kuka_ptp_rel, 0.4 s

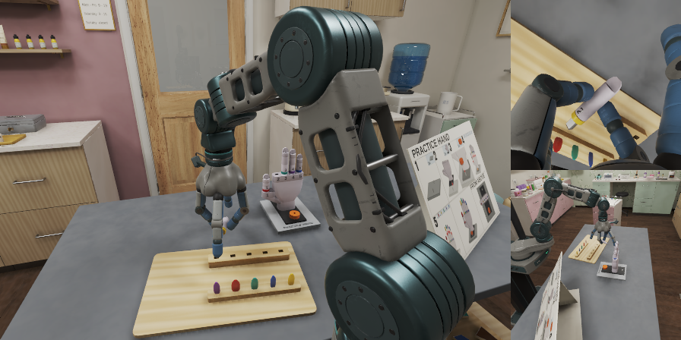R joints -34 15 23 97 0 62 127, 569 226 942, -2 -1 -100, -29 -96 1, 13, tips 0 -16 157, 97 0 155, 0 16 157, -98 0 155. Torso joints 574. Base. Camera 35 297 1322, 88 -25 -41, -27 -96 0

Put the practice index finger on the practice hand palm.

PTP_REL {A1 -0.60, A2 2.27, A3 -14.64, A4 20.77, A5 -0.18, A6 -7.09, A7 -7.34}
GRIP(0.1)
